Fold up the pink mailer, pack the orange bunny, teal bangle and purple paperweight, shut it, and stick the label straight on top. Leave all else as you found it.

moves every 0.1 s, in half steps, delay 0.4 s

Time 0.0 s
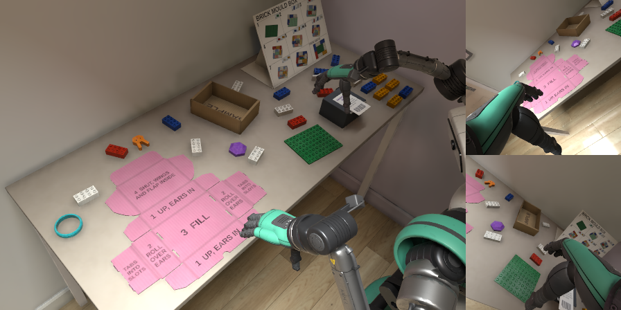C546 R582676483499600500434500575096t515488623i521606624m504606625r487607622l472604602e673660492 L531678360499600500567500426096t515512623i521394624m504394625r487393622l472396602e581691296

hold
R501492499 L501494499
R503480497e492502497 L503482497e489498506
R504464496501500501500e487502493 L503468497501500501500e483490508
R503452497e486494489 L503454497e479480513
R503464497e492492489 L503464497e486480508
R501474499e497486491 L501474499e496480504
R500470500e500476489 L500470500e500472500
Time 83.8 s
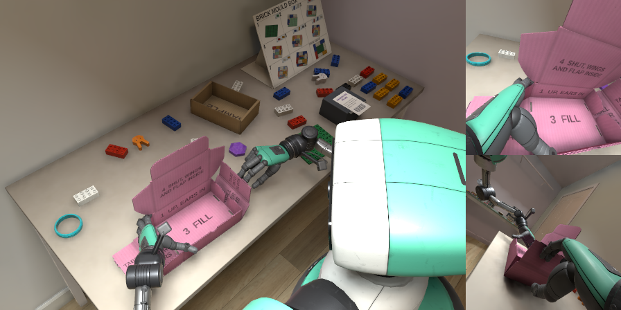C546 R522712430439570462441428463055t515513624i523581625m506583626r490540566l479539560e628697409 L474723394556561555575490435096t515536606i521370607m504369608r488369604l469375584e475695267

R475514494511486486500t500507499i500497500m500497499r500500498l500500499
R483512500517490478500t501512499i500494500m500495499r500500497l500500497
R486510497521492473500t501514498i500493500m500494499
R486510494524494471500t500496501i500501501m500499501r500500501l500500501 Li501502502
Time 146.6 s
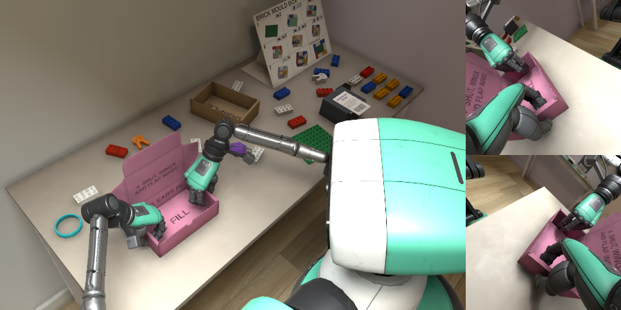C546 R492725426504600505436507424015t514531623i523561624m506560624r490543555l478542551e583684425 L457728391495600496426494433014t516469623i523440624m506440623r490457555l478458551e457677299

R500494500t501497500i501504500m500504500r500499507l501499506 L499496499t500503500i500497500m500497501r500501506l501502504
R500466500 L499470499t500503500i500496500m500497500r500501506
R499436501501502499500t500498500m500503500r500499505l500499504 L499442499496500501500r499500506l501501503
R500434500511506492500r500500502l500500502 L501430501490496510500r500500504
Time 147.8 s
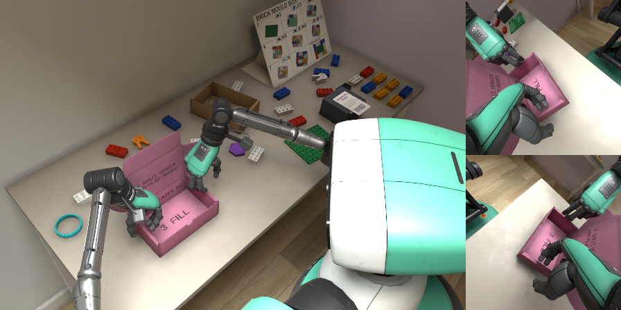C546 R495709430518596519432527432035t515522624i524572625m506572625r490540566l478539559e580676429 L454710388481596481431474432035t515478624i524428625m506428625r490460566l479461559e454668301

R501516499 L499516501500502500500
R501530496500502500500 L497532503
R501532496 L499534501499502499500
R501524499 L500526500
Rt500500501 L497524497m501499501e500500497
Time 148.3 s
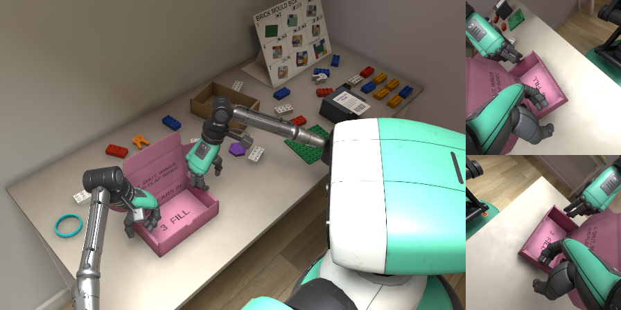C546 R496709430519596520432527432036t515521624i524572625m506572625r490540566l478539559e580675429 L453710388481596481432473432035t515478624i524428625m506428625r490460566l478461559e454667301

Ri501504502m500502501 Li501496501
Ri501505502 Li501494502m501496502
R504520504i501506502 Li501493502m501495502
R504522504i501507502m500503502 L493522496i501492503
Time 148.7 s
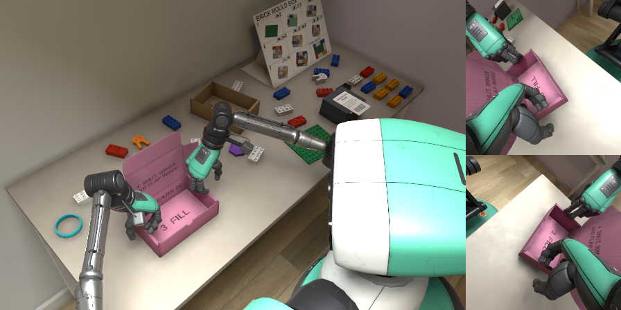C546 R495713429518596519431526433033t515521624i523568624m506570624r490540566l478539559e581677428 L454714388481597482431474432032t515478624i523432624m506431624r490460566l478461559e455669302

R504532504i501508502 L493532496i501491503m501494502
R506540506i501509503m500504502 L496542496
R504542507i502511503 L493542496i501489502m500493502
R506538509i502513503m501507502 L492540494i501486503m500492503
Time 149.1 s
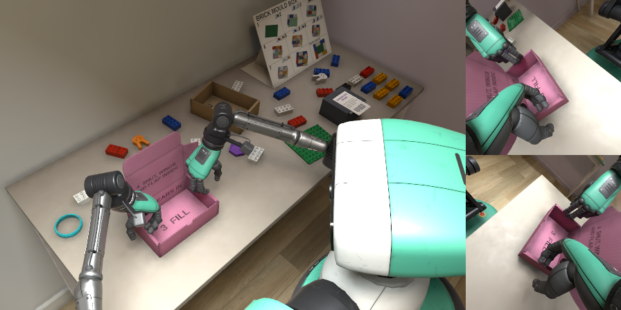C546 R495713429517597519430526433033t515521625i523568624m506570624r490540566l478539559e581677428 L454714388481597482431474432032t515478624i524432624m506431624r490460566l478461559e454668302

R507526510i502515503 L489526494i502484504m500498501
R507512510i503516503m501509503 L487506493494500503500i502481504m500503499
R504510507i503516503 L492476494i502481504
Rm501506502 L499450499497498503500i502482502
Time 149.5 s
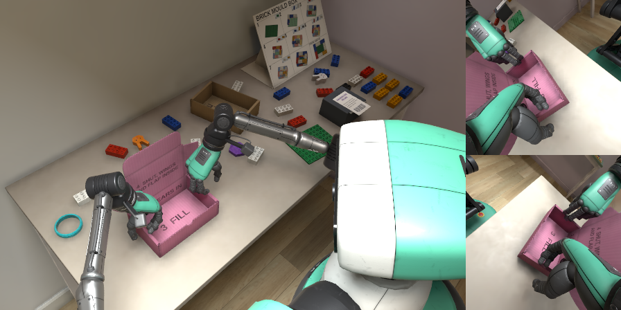C546 R495713429516597519430525433030t515521625i523565624m506568624r490540566l478539559e581677428 L455715389482597483431475432032t515478624i523436623m507426626r490460566l478461559e455669302

Ri502514501 L508442506501490499500i500498500
Rm500504501 L514456509504480496500i499509499
L517472509507472493500i499511498
R501516499m499502501 L517482511510466493500
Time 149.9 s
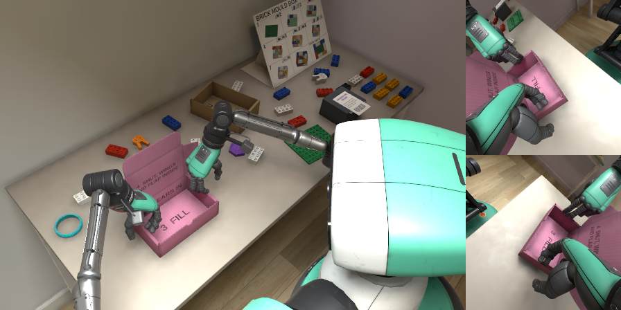C546 R495712430518597519431526433036t515521625i524571626m507573626r490540566l478539559e581677429 L454710388481596481431474432041t515478624i525417627m507427625r490460566l478461559e454667302

Rm499501501 L517486511511464492500i500503499
Rm499501501 L515484513511464492500i500501500
Rm499500501 L513482513510464496500
L510478513509462497500
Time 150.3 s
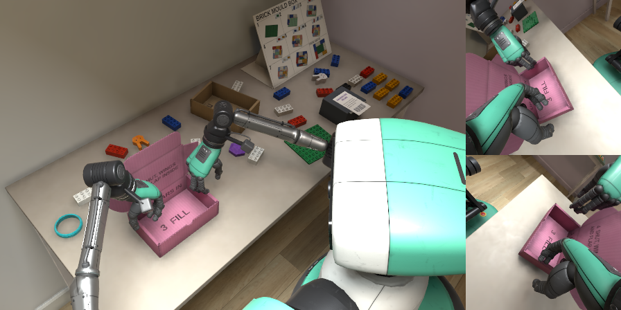C546 R496712430518597519431526433037t515521625i524572626m507575626r490540566l478539559e581677429 L457703390488598483442479421036t515478624i524426626m507428625r490460566l478461559e453666300

L510474513509462497500e494490486
Rm500500501 L510470513509464497500
Ri501512501m500499500 L513468519507466499500
L515468521507466499500
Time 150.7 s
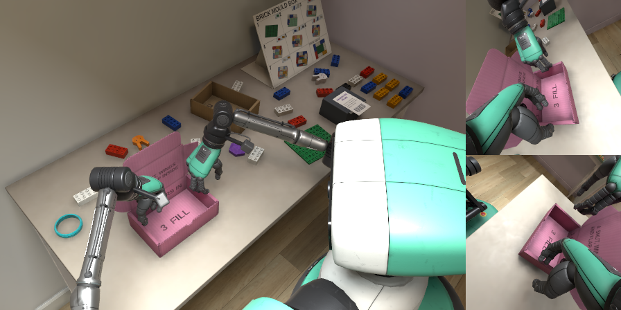C546 R496712430518596519431526433037t515521625i524572626m506574626r490540566l478539559e582677429 L461699392496599489465488407036t515478624i524428625m507428625r490460566l478461559e453667296

L517468526506464500500
L515468527506464500500
Rm500499500 L515468527506464500500
L514466526504466501500
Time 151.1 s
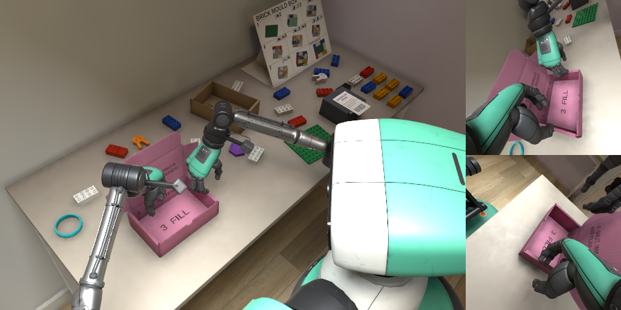C546 R496712430518596519431526433036t515521625i524572626m506573626r490540566l478539559e581677429 L464691396500600495493495400035t515478624i524428625m507428625r490460566l478461559e452665295

L508464523503464500500
L503464523503464500500
L497462520501464501500
L488460520499464501500
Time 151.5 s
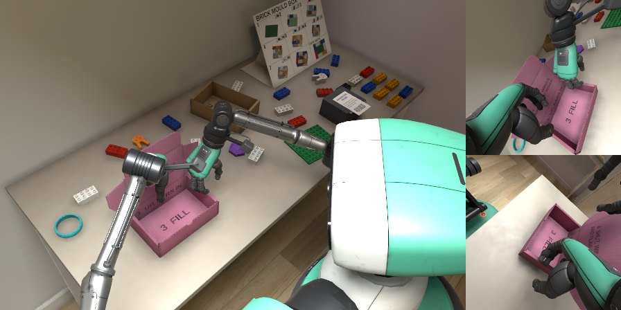C546 R496712430518596519431526433036t515521625i524572626m506572626r490540566l478539559e581677429 L467685401501600499516499401035t515478624i524428625m507428625r490460566l478461559e452664299

L477456525500462500500t500496500i500502500m500502500r500500499
L469452534500462500500t500498500r500500499
L460450542500462500500t500497500
Ri502512500 L459452543500466500500t500492498i500505499m500505499r500499498l500499498
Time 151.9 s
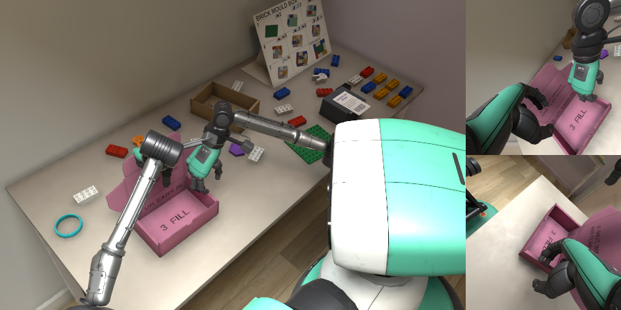C546 R496712430518596519431526433036t515521625i524572626m506572626r490540566l478539559e581677429 L467676405500600500542500409035t515478624i524428625m507428625r490460566l479461559e453660307

L473470529499478501500t500501500i500501500m500501500r500500501l501500500
L489490511r500500501
hold
Rm500501500 Li500499500l500500501
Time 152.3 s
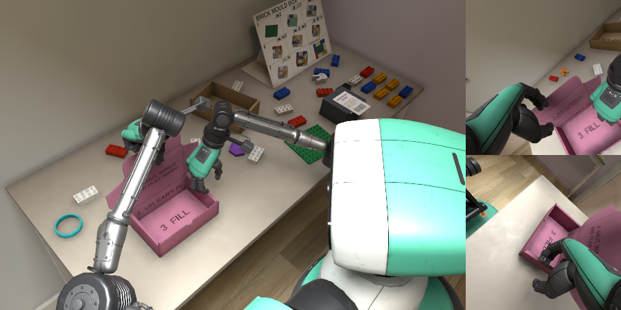C546 R496712430518596519431526433036t515521625i524572626m506572626r490540566l478539559e581677429 L460666413501600500565500424031t515475624i524430625m507429625r490460566l478461559e455654317

Ri501511502 Li500499500
hold
Rm501501500 L499502504
Ri501511502
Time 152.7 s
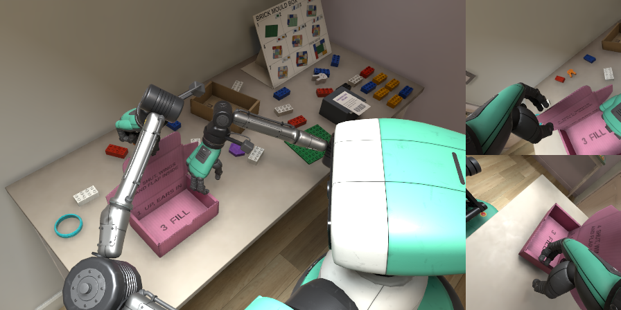C546 R496712430518596519431526433036t515521625i524573624m506571625r490540566l478539559e581677429 L458663415500600500570499428030t515476624i524431625m507431625r490460566l479461559e457650322

L497502503
Ri501511502
Rm499500500
L499502501
L490510510
Ri502511501 L479526524
L477538528t500498500i500501500m500501500
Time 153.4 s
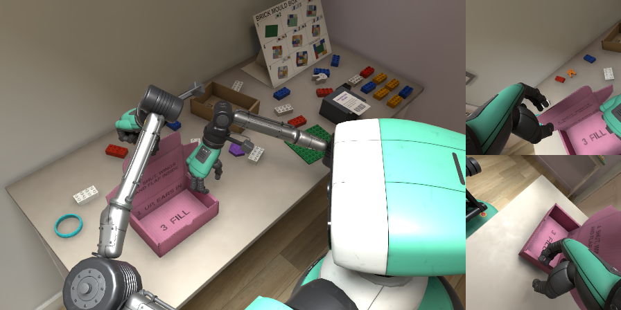C546 R496712430518596519431526433036t515521625i524572626m507572625r490540566l478539559e581677429 L458663415500600500570500428031t515477624i524430625m507431625r490460566l479461560e457650322

L486542517t500493499i500503499m500503499r500500498l500500499e500512497
L496538504t500495500i500505500m500505500r499500500l500499500e497512491
L499536501t500499500i500500501m500501500
L499528501t501491498i499505499m499505499r500500499l500500499
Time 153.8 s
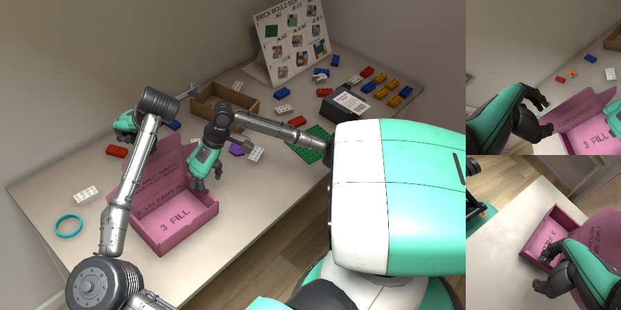C546 R496712430518596519431526433036t515521625i524572626m506572625r490540566l478539559e581677429 L455667418500600499570499428031t515477624i524430625m507431625r490460566l479461560e458651323

L499516501t500500501i500502500m500501500r501500500l501500500
Ri501511501 Lt500494499i500505499m500503499
Lt501488496i499507498m500506498r500499498l500500498
Lt500499501i500502501m500502501r500500501l500500501
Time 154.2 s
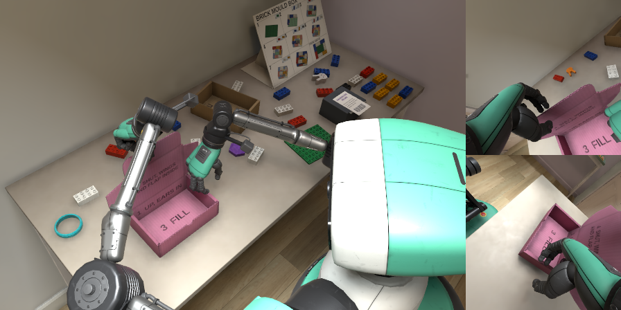C546 R496712430518596519431526433036t515521625i524572626m506572625r490540566l478539559e581677429 L454675419500600499570499428024t515472624i524433626m507434625r490460566l479460560e458654322

Lt500498500i500501500m500501500r499500500l500500499
Lt499507503i501497502m500498502r500500502l500500501
hold
Lt499498501i500504501m500503501l500500501
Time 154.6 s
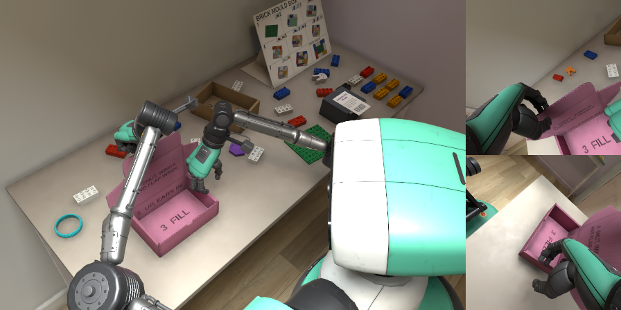C546 R496712430518596519431526433036t515521625i524572625m506572625r490540566l478539559e581677429 L454676419500600500570500428008t516462622i523440624m506439623r490459565l479461558e458655322

Lt500495500i500506500m500505500
Lt500494500i500507500m500505500
Lt500495500i500507499m500505500
Lt500496500i500507499m500505500
Lt500495500i500504500m500505500
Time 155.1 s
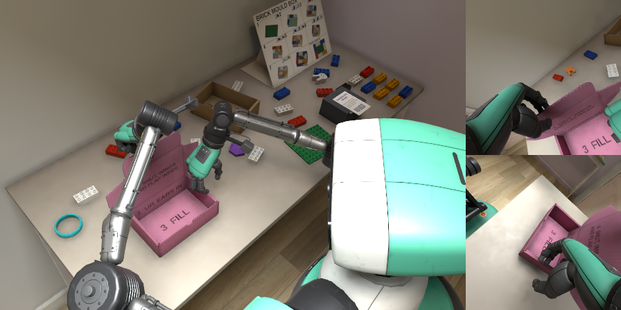C546 R496712430518596519431526433036t515521625i524572625m506572625r490540566l478539559e581677429 L454676419500600500570500428011t515466625i524440626m506439626r490459566l478461559e458655322

Lt501493498i499504499m500503499
Lt502478491i497510495m499508495r500500497l500500498
Lt504466482i495517492m499514491l501500497
Lt505463479i495519490m498516490
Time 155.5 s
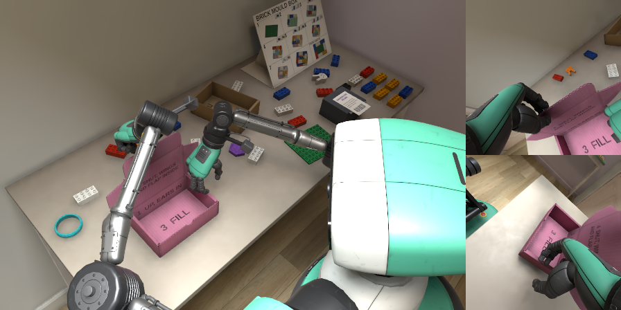C546 R496712430518596519431526433036t515521625i524572625m506572625r490540566l478539559e581677429 L454676419500600500570500428001t515461625i524446626m506445626r490459566l479461560e458655322

Li497521490m498517490r500500497l501499497
hold
L503500497507500504500i497520490r500500497l500500498
L511502489517500514500r500500497l500500498
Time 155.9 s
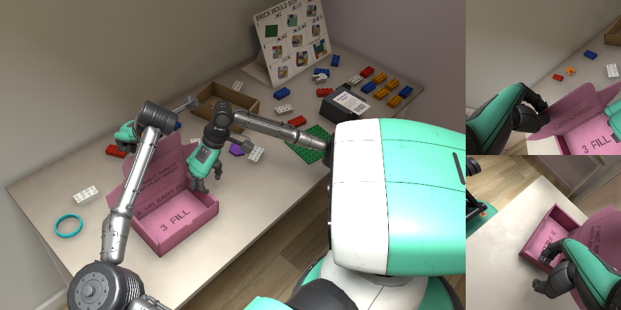C546 R496712430518597519431526433036t515521625i524572625m506572625r490540566l478539559e581677429 L454676419500600500570500428000t515459624i519447625m509447625r490459564l479461557e458655322

L516502482524500524500
L516504482525498526500i497520490r499500497l500499498
L514504483527498524500
L513506485527500524500
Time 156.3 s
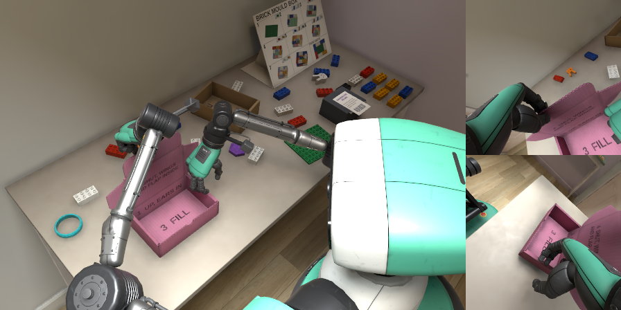C546 R496712430518597519431526433036t515521625i524572625m506572625r490540566l478539559e581677429 L455676419497600503570504428000t515458624i521447626m505446625r490459561l479460555e457655321

L510506487525500526500t504465481i495519491r500499498l500499498
L510508490525500526500e495516469
L507510493527500524500e496516470
L504512493527500524500t504466481i495521490m499518489r500498499
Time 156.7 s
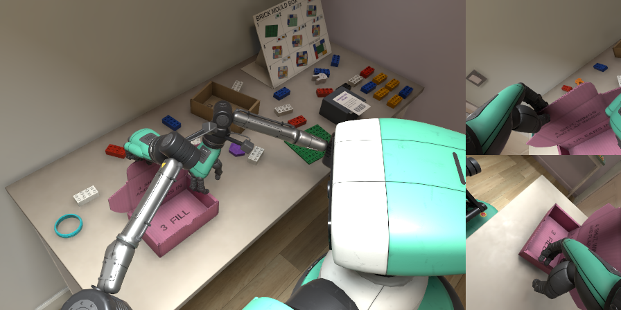C546 R496712430518597519431526433036t515521625i524572625m506572625r490540566l478539559e581677429 L458676416479595522567531432000t515458624i525447626m505446625r490460558l478459553e455660312

Ri502511501 L503514494525500526500
L503516494525500526500
L501520496528500526500
L501524499528500526500
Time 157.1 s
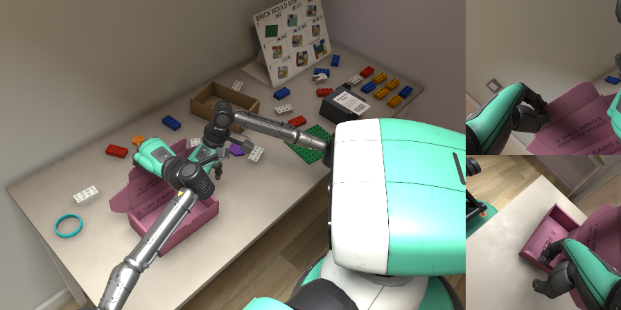C546 R496712430518597519431526433036t515521625i524572625m506572625r490540566l478539559e581677429 L460677414462583540559555440000t515457624i523446626m505446626r490459556l478458551e454664305

L500528500525498526500e510526490
L499532499525498526500e510524493
L499536499525500526500
L500542497525500526500
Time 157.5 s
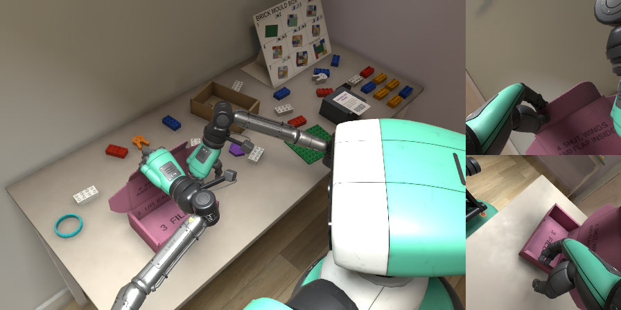C546 R496712430518596519431526433036t515521625i524572625m506572625r490540566l478539559e581677429 L461678413448565555546576454000t516457624i525446626m507446625r490457556l478458551e455670301

L499548499525498526500t503468482m497520488
L496552501524498524500
L490552510524498524500
L481552518524498524500e521522533
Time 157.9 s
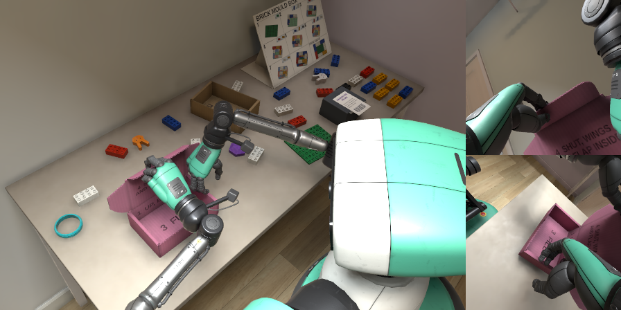C546 R496712430518596519431526433036t515521625i524572625m506572625r490540566l478539559e581677429 L462681412437542565530591471000t516456624i525446626m507445626r490457556l478458551e457675299

L481544518517500520500m498518489
L486530511506500509500
hold
L494518503494498497500
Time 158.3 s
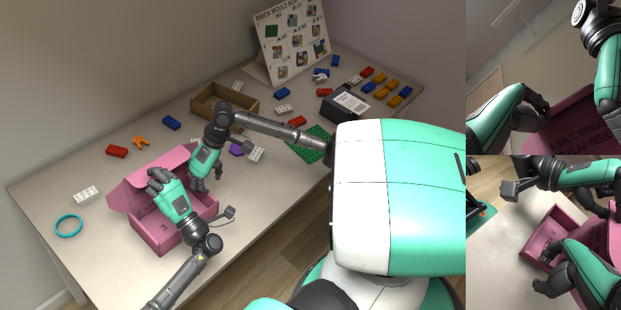C546 R496712430518596519431526433036t515521625i524572625m506572625r490540566l478539559e581677429 L462687412431516571512599490000t516458624i525446626m507445625r490457556l478458551e461682301

Ri502510502
hold
hold
Ri502510501
L493514504492498494500t503471485i494519491m499516492
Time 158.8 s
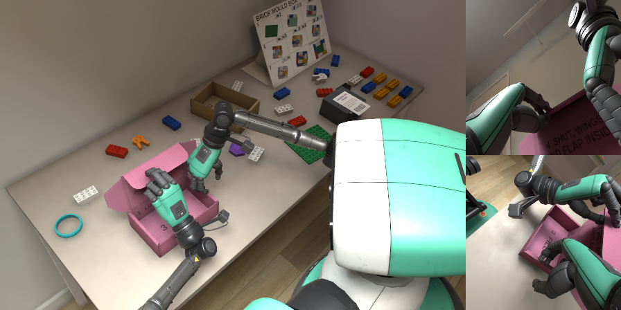C546 R496712430518596519430526433036t515521625i524572625m506572625r490540566l478539559e581677429 L460689414431504572504600498000t516458624i525446626m506445625r490457556l478458551e463683305

L494508503489498491500t502475488i494517492m499514493
L496502501486498489500t502478490i495516493m500513494
L494498497485498487500t503479492i499515494m502512495
L494494497486498489500t502488496i502509497m500506497
L496492499486498489500t500498500i500501500m498501500
L496492501487498487500t499500499i497499500m497499500
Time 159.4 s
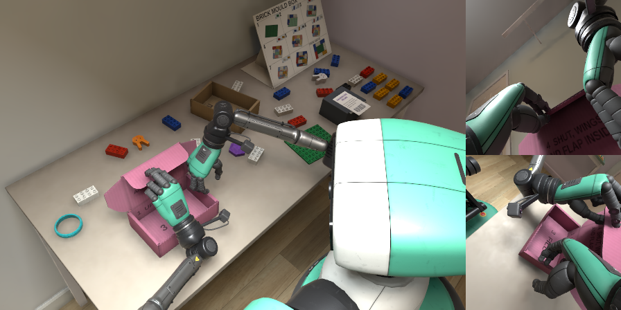C546 R496712430518597519430526433036t515521625i524572626m506572625r490540566l478539559e581677429 L461689414431507572506600496000t514458624i522446626m504445625r490457556l478458551e462683304

Ri502510501 L494490500489498489500t499500499i498498500m498498500
L496488499489500489500t500499499i499500500m499500500
L497486497487500490500t500500499i499500500m500499500
R503504500 L501484493486500489500t500505500i499496500m499495500
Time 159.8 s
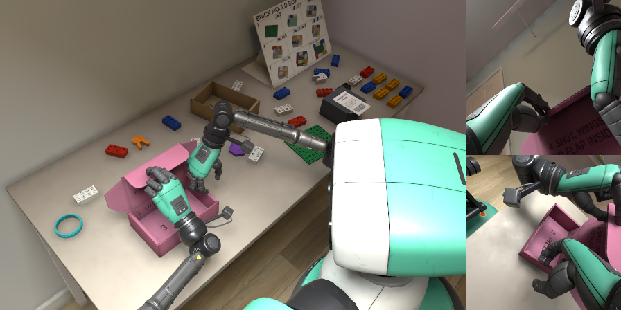C546 R496712430518596519431526433036t515521625i524572626m506572625r490540566l478539559e581677429 L461687413432518571513598487000t515460625i523446626m506445625r490457556l478458551e461681301

R503482500 L507478482482502484500t500512500i500489499m500487499r500501502l500501501
R503468497499500499500t500499500i501511500m500501500 L512474472480504480500t500506501i501494499m501494500l501503503e482472470
R504470493497502503500i499500499 L514470466479504479500t500508501i502493499m502493500r500502506l500501504
R510482490496506507500t500496500i498497499m500504500 L516470465478504480500t501504500i502498499m502498500r500501504l500501503
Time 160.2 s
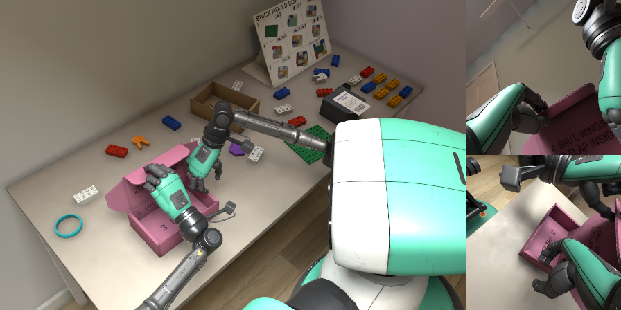C546 R496712430518597519431526433036t515521625i524572626m506572625r490540566l478539559e581677429 L461684412434529569520596480002t514460624i521443627m504443626r490457556l478458551e459679299

R516490487491508511500i499495500 L516472468475506480500t501509500i502493500m501492500l500500506
R517494483486510514500t500494500i499499500m500506500 L514472469476506479500t501504500i501498500m501497500r500500502
R521498479483512517500t500494500i500503500m500506500 L514472469478506480500t500508500i501494500m501492500r500500502
R520498480486510517500 L513478473482504484500t500507500i500494500r500500502
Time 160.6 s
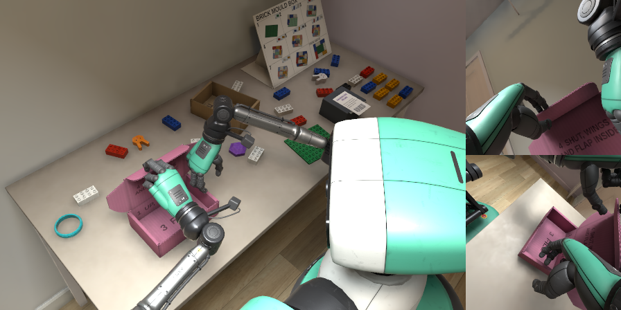C546 R496707429518597517430525433042t515521625i525581626m506573625r490540566l478539559e583676429 L464679406441549564534587465020t514469625i522435626m505433625r490459560l478460554e455673292

R511500489493506510500 L509488486489502491500m500496500r500500502l501500501
Li500497500m499500500r500500502
Lm500501500r500500502
hold
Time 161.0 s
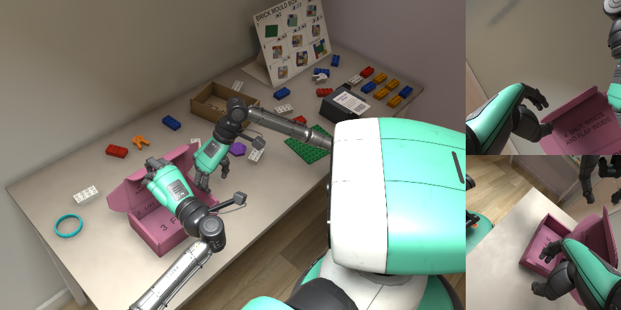C546 R499706425509599508424512437049t515515625i524579626m506579625r490540566l478539559e590679429 L467674400451565558543576451031t515475625i523431625m506428625r490459562l478461559e453669288

Lr500501501
hold
L501500499
L501500499
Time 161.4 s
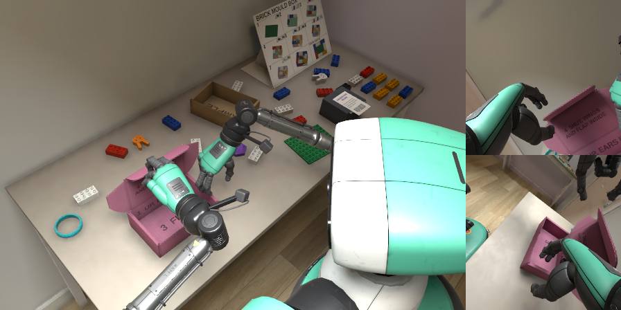C546 R501706424505600505422507438054t515513625i524582626m506581625r490540566l478539559e594681429 L468673398454570555545572447042t515481624i523425625m506424625r490459565l479461560e453667288

hold
hold
R524494536499514501500t500498500i500502500m500502500e531490509 L480506488493502496500t500503500i500497500m500497500e495482474
R545488571497530503500 L462512478487506490500m500498500e493470448
R547486585497536503500t500496500i500503500m500503500 L455514474485508487500t500505500i500495500m500495500e495466435
